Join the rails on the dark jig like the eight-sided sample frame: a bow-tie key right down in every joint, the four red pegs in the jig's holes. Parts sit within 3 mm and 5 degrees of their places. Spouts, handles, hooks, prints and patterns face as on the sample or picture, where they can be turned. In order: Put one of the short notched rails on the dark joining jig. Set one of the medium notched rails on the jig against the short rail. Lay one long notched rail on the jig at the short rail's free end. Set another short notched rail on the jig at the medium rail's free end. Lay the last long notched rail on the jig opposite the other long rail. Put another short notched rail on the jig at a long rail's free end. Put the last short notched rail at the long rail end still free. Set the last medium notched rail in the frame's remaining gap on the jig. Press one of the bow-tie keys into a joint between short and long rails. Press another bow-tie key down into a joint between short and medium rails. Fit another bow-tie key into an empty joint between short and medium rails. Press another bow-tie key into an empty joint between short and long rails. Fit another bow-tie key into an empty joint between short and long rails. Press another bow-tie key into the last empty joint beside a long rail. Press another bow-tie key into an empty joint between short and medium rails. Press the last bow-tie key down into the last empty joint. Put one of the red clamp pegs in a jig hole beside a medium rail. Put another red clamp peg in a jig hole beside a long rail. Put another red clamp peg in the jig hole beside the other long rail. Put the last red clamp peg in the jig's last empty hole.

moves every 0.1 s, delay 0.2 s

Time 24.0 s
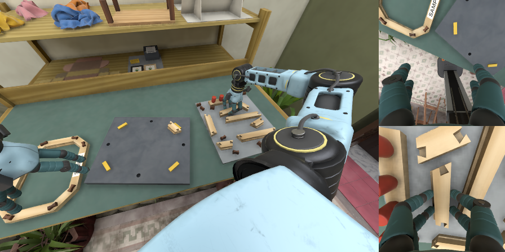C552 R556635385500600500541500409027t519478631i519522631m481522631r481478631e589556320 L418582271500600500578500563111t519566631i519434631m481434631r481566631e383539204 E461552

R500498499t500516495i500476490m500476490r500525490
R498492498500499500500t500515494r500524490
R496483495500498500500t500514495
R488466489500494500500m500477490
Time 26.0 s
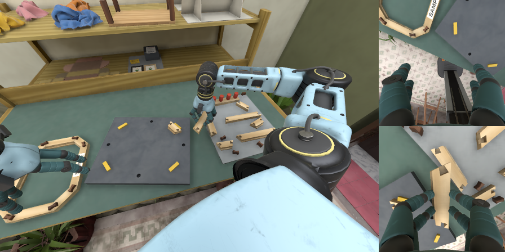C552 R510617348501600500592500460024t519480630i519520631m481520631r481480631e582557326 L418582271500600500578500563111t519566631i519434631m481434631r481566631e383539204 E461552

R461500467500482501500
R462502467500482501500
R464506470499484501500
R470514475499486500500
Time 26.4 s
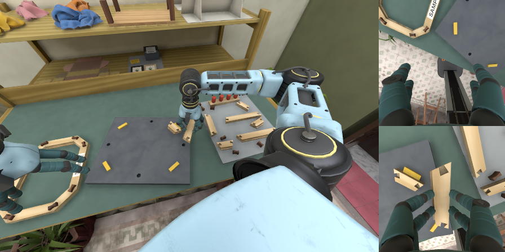C552 R496617337501600500598499482024t519480630i519520631m481520631r481480631e571560332 L418582271500600500578500563111t519566631i519434631m481434631r481566631e383539204 E461552

R477520480499489500500
R486518487500493501500
R494513492
hold
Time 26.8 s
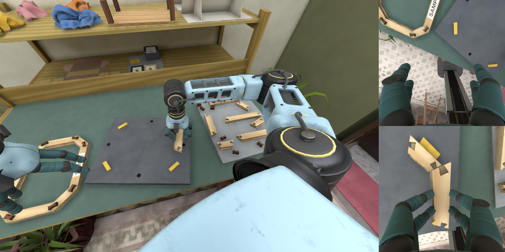C552 R486622329501600499600499498024t519480630i519520631m481520631r481480631e561565335 L418582271500600500578500563111t519566631i519434631m481434631r481566631e383539204 E461552

R500502498
hold
hold
hold
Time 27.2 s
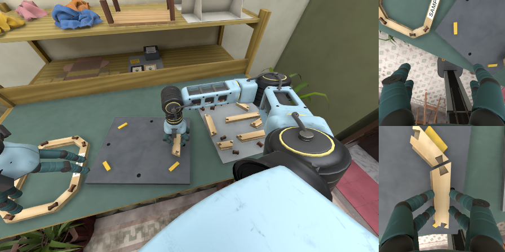C552 R485624327500600499600500500024t519480630i519520631m481520631r481480631e561565335 L418582271500600500578500563111t519566631i519434631m481434631r481566631e383539204 E461552

hold
R501500500
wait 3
R501506500
R502513501
R502517501
R501516500
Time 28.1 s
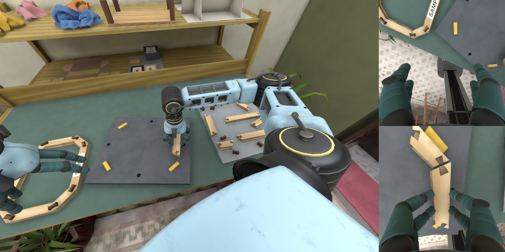C552 R485626328500600499600500500024t519480630i519520631m481520631r481480631e561566335 L418582271500600500578500563111t519566631i519434631m481434631r481566631e383539204 E461552

R500512500
R499508501
R499505501
hold
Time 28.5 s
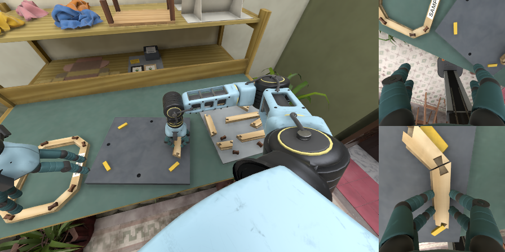C552 R485631328500600499600500500024t519480630i519520631m481520631r481480631e561568334 L418582271500600500578500563111t519566631i519434631m481434631r481566631e383539204 E461552

hold
hold
Rt500507498i500488496m500488496r500512496
Rt500501500i500501500m500501500r500501500
Rt500498500i500502500m500502500r500498500
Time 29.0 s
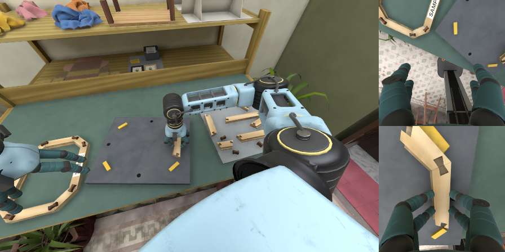C552 R485632329500600500600500500026t519479630i519522631m481522631r481479631e561568335 L418582271500600500578500563111t519566631i519434631m481434631r481566631e383539204 E461552

Rt500497500i500503500m500503500r500497500
hold
Ri500501500m500501500
R500499499i500501500m500501500r500499500
Rt500499500i500502500m500501500r500498500
R500498499
Rt500499501m500501500
Rt500499501m500501500
hold
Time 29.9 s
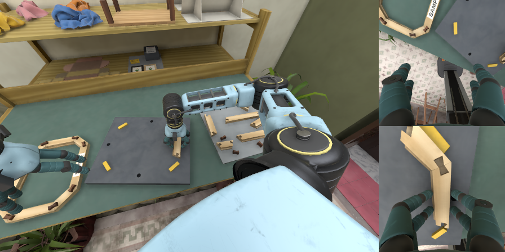C552 R485632329500600499600500500033t519476630i519525631m481524631r481475631e561568335 L418582271500600500578500563111t519566631i519434631m481434631r481566631e383539204 E461552

hold
R501492499
R503484500500501500500
R510471502500504500500
R520464504500508499500
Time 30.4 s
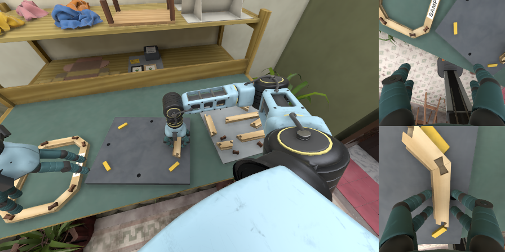C552 R485630329500600500600500500034t519475631i519525631m481525631r481475631e561567335 L418582271500600500578500563111t519566631i519434631m481434631r481566631e383539204 E461552

R533469508500513499500
R544480511500518499500
R552491513500521500500
R555497513500522500500
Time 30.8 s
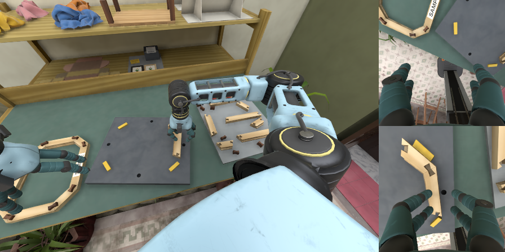C552 R495620332500600500599500486034t519475631i519525631m481525631r481475631e571562332 L418582271500600500578500563111t519566631i519434631m481434631r481566631e383539204 E461552

R556499512500522500500
R555499511500523499500
R555499511500523499500
R555499509500522499500
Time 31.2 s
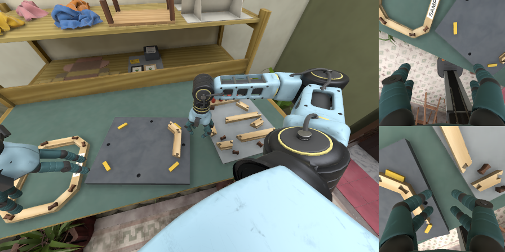C552 R513619337499600500592500460034t519475631i519525631m481525631r481475631e588555321 L418582271500600500578500563111t519566631i519434631m481434631r481566631e383539204 E461552

R556500509500522499500e532481460
R556500507500522499500e527483459
R556499507500523500500e522485459
R556499506500523500500e519485459
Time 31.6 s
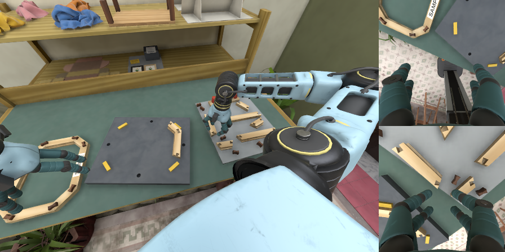C552 R532619340500600500578500437034t519475631i519525631m481525631r481475631e600547307 L418582271500600500578500563111t519566631i519434631m481434631r481566631e383539204 E461552

R556499505500522499500
R556499504500522499500
R556499503500522499500
R556500502500522499500
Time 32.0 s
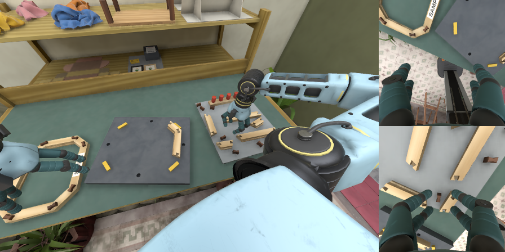C552 R552619343499600500558500419034t519475631i519525631m481525631r481475631e606542293 L418581271500600500578500563111t519566631i519434631m481434631r481566631e383539205 E461552

R555504501501522499500e506493470
R551509500501520499500
R542517500500517500500
R533523499500513500500
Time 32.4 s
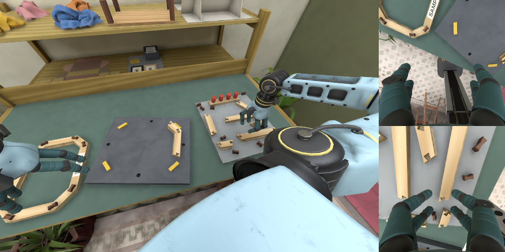C552 R571620344500600500535500406034t519475631i519525631m481525631r481475631e608539282 L418582271500600500578500563111t519566631i519434631m481434631r481566631e383539205 E461552

R521520499500508499500
R511513499
R504506499
hold
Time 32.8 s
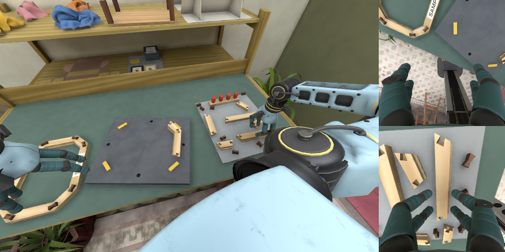C552 R579627344500600500524500403034t519475631i519525631m481525631r481475631e608539281 L418582271500600500578500563111t519566631i519434631m481434631r481566631e383539205 E461552

hold
hold
R499505499
R499512499
R499517498
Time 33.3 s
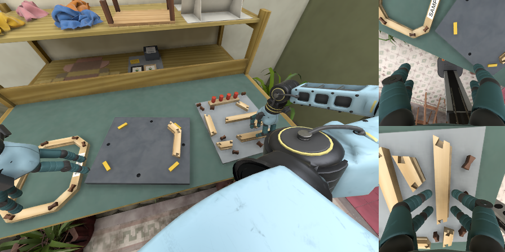C552 R580628344500600500524500403034t519475631i519525631m481525631r481475631e608539282 L418582271500600500578500563111t519566631i519434631m481434631r481566631e383539205 E461552

R500518498
R500514498
R500509498
R500504499
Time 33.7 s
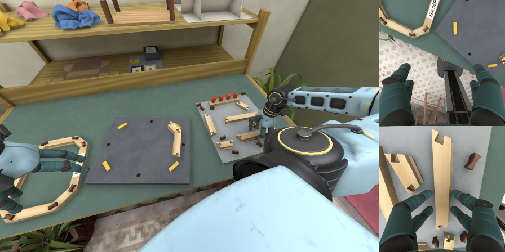C552 R580634344500600500524500403034t519475631i519525631m481525631r481475631e608540285 L418582271500600500578500563111t519566631i519434631m481434631r481566631e383539205 E461552

hold
hold
hold
Rt500505500i500495500m500495500r500504500
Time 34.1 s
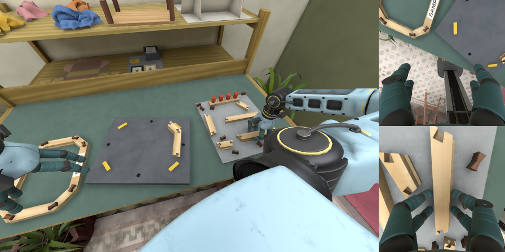C552 R580636344500600500524500403034t519475631i519525631m481525631r481475631e608540285 L418582271500600500578500563111t519566631i519434631m481434631r481566631e383539205 E461552

hold
Rt500506500i500495500m500495500r500504500
Rt500501500i500498500m500495500r500504500
Rt500503499i500495499m500496499r500504499
Rt500509497i500486496m500487496r500513496
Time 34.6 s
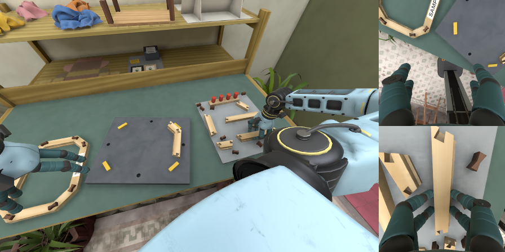C552 R580635344500600500524500403027t519479632i519522631m481521631r481478631e608540285 L418582271500600500578500563111t519566631i519434631m481434631r481566631e383539205 E461552

Rt500516494i500477491m500478491r500522492
Rt500517493i500475489m500476489r500524490
R499495498t500516494e501502497
R497488499i500476490e502501493
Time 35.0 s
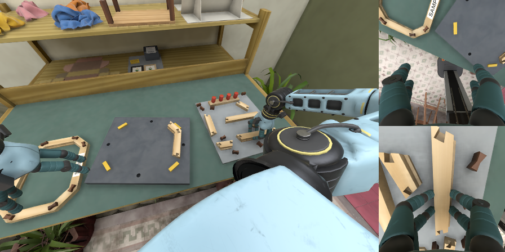C552 R580636344500600500524500403024t519481631i519521631m481520631r481480631e608540285 L418582271500600500578500563111t519566631i519434631m481434631r481566631e383539205 E461552

R490475499500501500500
R479459501500502500500m500477490
R466454502
R456460503500502500500
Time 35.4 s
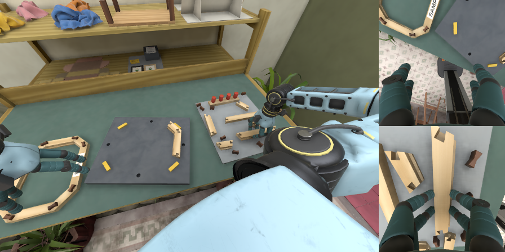C552 R577628344500600500523500403024t519481631i519520631m481520631r481480631e608539283 L418582271500600500578500563111t519566631i519434631m481434631r481566631e383539205 E461552

R451473504500502500500
R449486505500503500500
R448494505e492514535
R448498504500503501500
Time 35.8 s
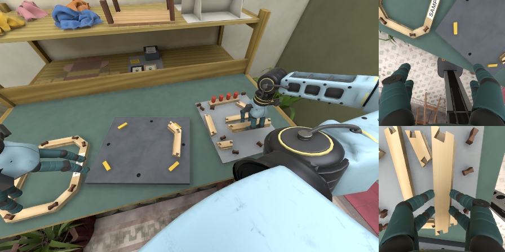C552 R561617346501600500520500402024t519481631i519520631m481520631r481480631e607540289 L418582271500600500578500563111t519566631i519434631m481434631r481566631e383539205 E461552

R448499504
R448499504500503501500
R448499504
R449499504500503500500
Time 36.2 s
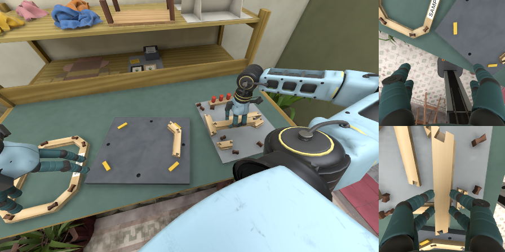C552 R543617348500600500517500401024t519481631i519520631m481520631r481480631e602545302 L418582271500600500578500563111t519566631i519434631m481434631r481566631e383539204 E461552

R449499504
R449499504500503500500
R448499504501503501500
R448499504501503501500
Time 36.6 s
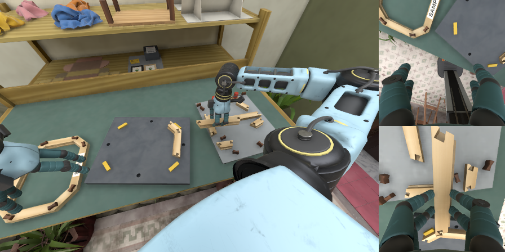C552 R525617349501600499514499401024t519481631i519520631m481520631r481480631e593551316 L418582271500600500578500563111t519566631i519434631m481434631r481566631e383539204 E461552

R448499504501502501500
R448499504500502501500
R449499504500502500500e455512527
R449499504500503500500
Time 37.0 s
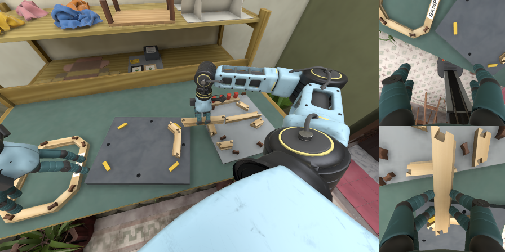C552 R507617351500600500511500401024t519481631i519520631m481520631r481480631e580558327 L418582271500600500578500563111t519566631i519434631m481434631r481566631e383539204 E461552

R449499504501503500500
R449499504501503501500
R449499504
R449499504501502501500
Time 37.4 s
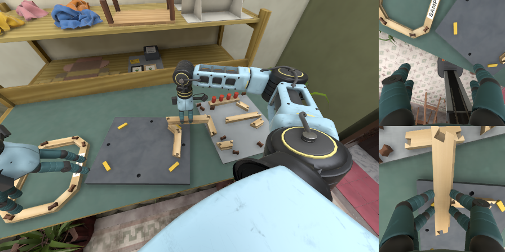C552 R490617353501600499508499400024t519481631i519520631m481520631r481480631e564561335 L418582271500600500578500563111t519566631i519434631m481434631r481566631e383539204 E461552

R449499504501502501500
R449500504501503501500
R449499504501503501500
R449499505501503501500
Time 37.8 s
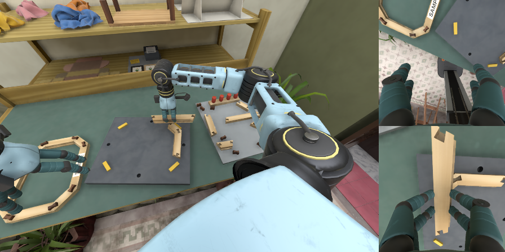C552 R472617355501600499505499400024t519481631i519520631m481520631r481480631e546564338 L418582271500600500578500563111t519566631i519434631m481434631r481566631e383539204 E461552

R450500505
R452504504500502501500
R458510504500502501500
R467518503501502501500
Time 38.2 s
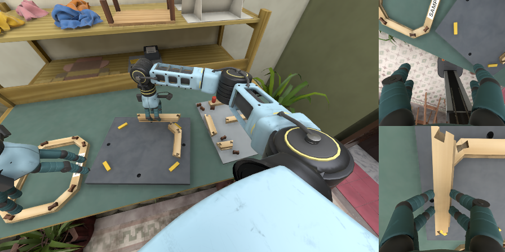C552 R454618356500600499502499400024t519481631i519520631m481520631r481480631e528564336 L418582271500600500578500563111t519566631i519434631m481434631r481566631e384539204 E461552

R478520502
R488516501
R496509501
hold
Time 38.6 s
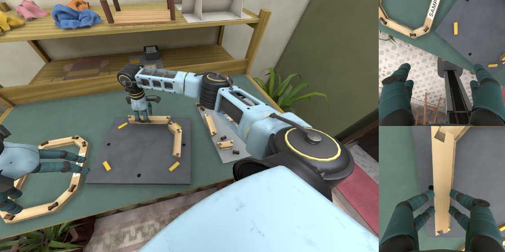C552 R445624357500600499500499400024t519481631i519520631m481520631r481480631e518566333 L419582271500600500578500563111t519566631i519434631m481434631r481566631e384539204 E461552

R501501500
hold
hold
hold
R502506499500499500500
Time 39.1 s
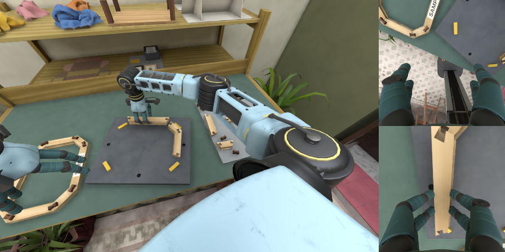C552 R444625358500600500500500400024t519481631i519520631m481520631r481480631e517566333 L418582271500600500578500563111t519566631i519434631m481434631r481566631e384539204 E461552

R502512499499499500500t500514495i500476489
R502516499
R502516499
R502512499500499500500
R502508499
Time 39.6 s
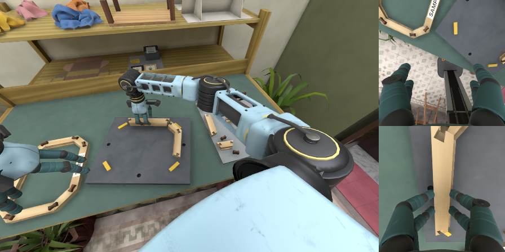C552 R445629358500600499501499400024t519480631i519520631m481520631r481480631e517568332 L418582271500600500578500563111t519566631i519434631m481434631r481566631e384539204 E461552

R502504499
R503502499
hold
R502500499
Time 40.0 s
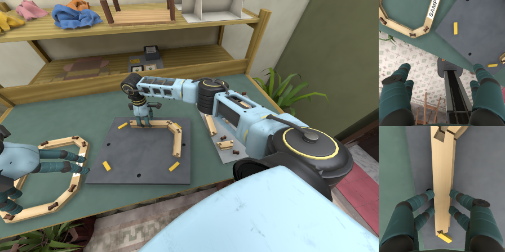C552 R445632358500600499502499400024t519480631i519520631m481520631r481480631e517569332 L418582271500600500578500563111t519566631i519434631m481434631r481566631e384539204 E461552

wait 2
Rt500507498i500487496m500488496r500512496
Rt500500499i500499500m500501500r500499500
Rt500498500i500502500m500502500r500498500
Rt500497500i500504500m500504500r500497500
hold
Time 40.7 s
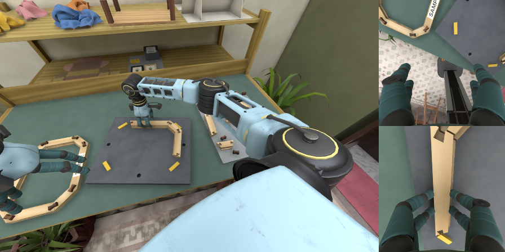C552 R445632358500600499502499400027t519478631i519522631m481522631r481478631e517569332 L418582271500600500578500563111t519566631i519434631m481434631r481566631e384539204 E461552

Rr500498500
Rt500498500
Rm500501500
hold
Rr500499500
R501498499
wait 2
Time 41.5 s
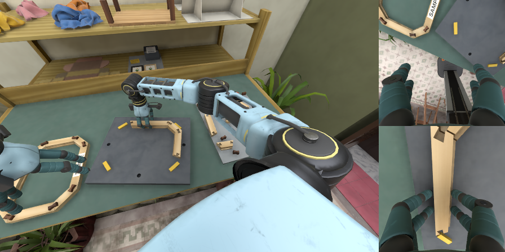C552 R445632358500600499502499400034t519475631i519525631m481525631r481475631e517569332 L418582271500600500578500563111t519566631i519434631m481434631r481566631e384539204 E461552

hold
hold
hold
R502500499
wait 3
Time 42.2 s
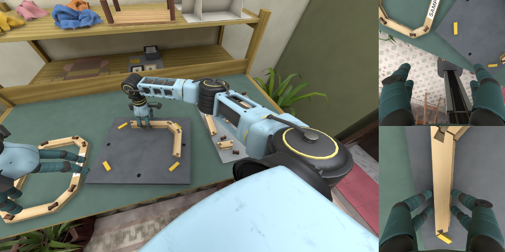C552 R445632358500600499502499400034t519475631i519525631m481525631r481475631e517569332 L418582271500600500578500563111t519566631i519434631m481434631r481566631e384539204 E461552

R504492500500501500500
R508483501
R522470505500504500500
R537463509500506500500
R553468514500509500500
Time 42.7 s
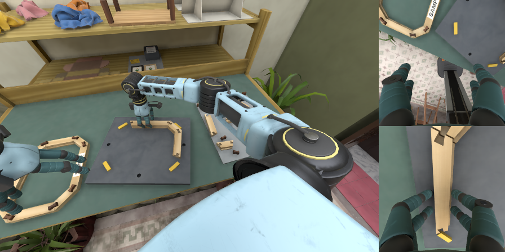C552 R447629358500600499501499400034t519475631i519525631m481525631r481475631e521567334 L419582271500600500578500563111t519566631i519434631m481434631r481566631e384539204 E461552

R563479517500511500500
R569491518500512499500
R570496519499512499500
R570499518499512499500
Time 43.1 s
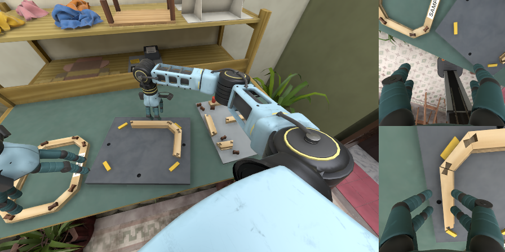C552 R464619363499600500490500400034t519475631i519525631m481525631r481475631e540564338 L418582271500600500578500563111t519566631i519434631m481434631r481566631e383539204 E461552

R570499518499512499500
R570500518500512499500
R570499519500512499500
R570500518500512499500
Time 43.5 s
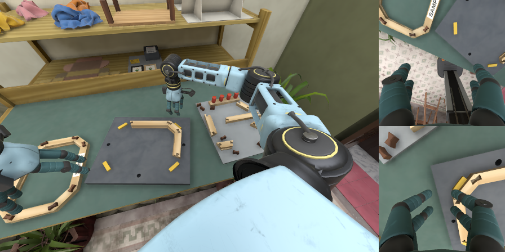C552 R488619370500600499476499403034t519475631i519525631m481525631r481475631e559563336 L418582271500600500578500563111t519566631i519434631m481434631r481566631e383539204 E461552

R569499518500512500500
R569499518500512500500
R569499518500512499500
R569499518500512499500
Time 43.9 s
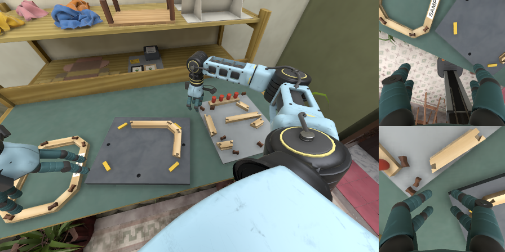C552 R512619377499600499462499407034t519475631i519525631m481525631r481475631e575560330 L418582271500600500578500563111t519566631i519434631m481434631r481566631e383539204 E461552

R568499518501512499500
R568499518501512499500
R568499518501512499500
R569499518500512500500
